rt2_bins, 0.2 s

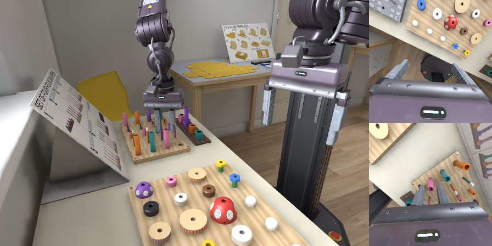R 438 -237 808, 0 0 -100, 62 -78 0, 30. L 420 144 928, 0 0 -100, 0 -100 0, 110. Camera 856 304 1133, -61 -67 -42, -73 69 -3

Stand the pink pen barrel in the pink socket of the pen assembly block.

0 128 128 121 128 128 128 186 128 128 128 128 128 128 0
